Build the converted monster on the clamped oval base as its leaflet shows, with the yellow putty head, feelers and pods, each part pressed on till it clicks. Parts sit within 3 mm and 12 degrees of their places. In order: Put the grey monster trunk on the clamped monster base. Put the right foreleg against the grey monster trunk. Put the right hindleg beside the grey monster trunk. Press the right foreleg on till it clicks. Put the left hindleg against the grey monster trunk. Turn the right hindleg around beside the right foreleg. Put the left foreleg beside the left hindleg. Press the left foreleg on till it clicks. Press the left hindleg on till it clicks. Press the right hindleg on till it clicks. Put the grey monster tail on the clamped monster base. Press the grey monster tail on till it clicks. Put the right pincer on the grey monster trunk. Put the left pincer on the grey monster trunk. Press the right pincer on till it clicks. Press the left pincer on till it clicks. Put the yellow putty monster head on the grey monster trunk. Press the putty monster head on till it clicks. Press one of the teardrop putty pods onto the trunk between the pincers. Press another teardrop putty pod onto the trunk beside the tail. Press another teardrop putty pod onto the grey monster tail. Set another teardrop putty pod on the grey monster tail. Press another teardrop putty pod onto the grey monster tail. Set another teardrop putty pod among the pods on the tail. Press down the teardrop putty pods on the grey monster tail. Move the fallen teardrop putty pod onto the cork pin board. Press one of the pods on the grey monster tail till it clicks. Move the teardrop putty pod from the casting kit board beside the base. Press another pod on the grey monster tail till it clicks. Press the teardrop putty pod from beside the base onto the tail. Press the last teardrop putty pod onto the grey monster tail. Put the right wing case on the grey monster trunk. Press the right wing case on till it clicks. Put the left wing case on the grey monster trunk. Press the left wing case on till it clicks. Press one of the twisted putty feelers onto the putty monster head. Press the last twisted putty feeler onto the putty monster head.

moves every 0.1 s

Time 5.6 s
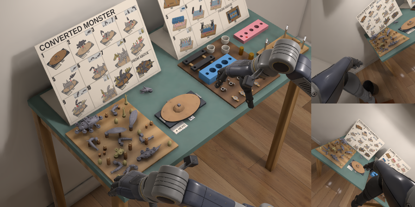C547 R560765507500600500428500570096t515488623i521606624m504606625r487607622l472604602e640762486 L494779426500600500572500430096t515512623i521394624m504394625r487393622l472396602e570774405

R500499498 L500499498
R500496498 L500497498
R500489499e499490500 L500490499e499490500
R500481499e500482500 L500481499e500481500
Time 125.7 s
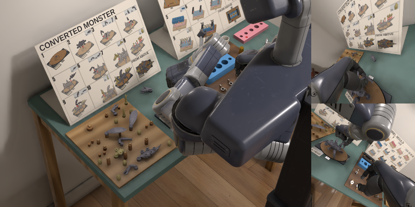C547 R578803563500600500433500574006t515532625i515562626m506544574r490540566l479539560e588794483 L521819567497600504599503510000t515463624i516442626m507456565r490458558l479459552e516770497

Li500503499m500501503
Lr500500502
L500499499500499500500
L500500499500498500500
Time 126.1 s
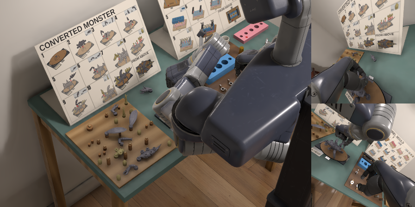C547 R578803563500600500433500574006t515532625i515562626m506544574r490540566l479539560e588794483 L521819567497600504599503511000t515463624i516441626m507456567r490458560l479460554e516770497

L501500499500498501500
L501500499500498501500
L501499499501498501500
L500499499500498501500
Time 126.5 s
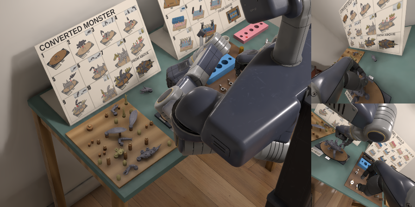C547 R578803563500600500433500574006t515532625i515562626m506544574r490540566l479539560e588794483 L521819567495600505599504514000t515463625i516441626m507456567r490458560l479460554e518769498

L500499499500498502500
L501499499500498502500
L501500499500498501500
L500500499501498501500
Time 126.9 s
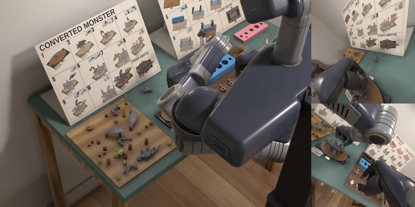C547 R578803563500600500433500574006t515532625i515562626m506544574r490540566l479539560e588794483 L521820567493600504598506517000t515463624i516441626m507456567r490458560l479460554e519768499

L500500499501498501500
L500500499500498501500
L500499499500498501500
hold
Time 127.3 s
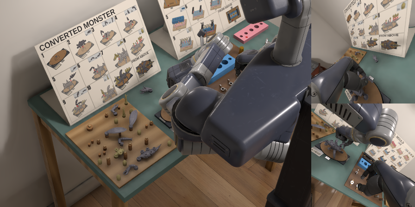C547 R578803563500600500433500574006t515532625i515562626m506544574r490540566l479539560e588794483 L521820567491600504598508520000t515463624i516441626m507456567r490458560l479460554e521768500

L500500499
L500501499
L500502499
L500503499
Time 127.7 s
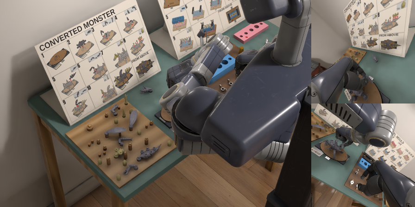C547 R578803563500600500433500574006t515532625i515562626m506544574r490540566l479539560e588794483 L521821568491600504598508520000t515463624i516441626m507456567r490458560l479460554e521768500

L501503498
L501502497
L500502498
hold
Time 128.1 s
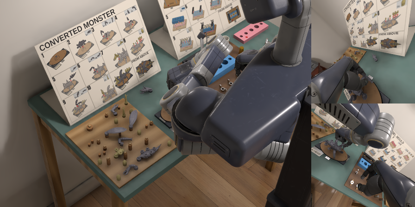C547 R578803563500600500433500574006t515532625i515562626m506544574r490540566l479539560e588794483 L521822567491600504598508520000t515463624i516441626m507456567r490458560l479460554e521768499

hold
L500499498
hold
hold
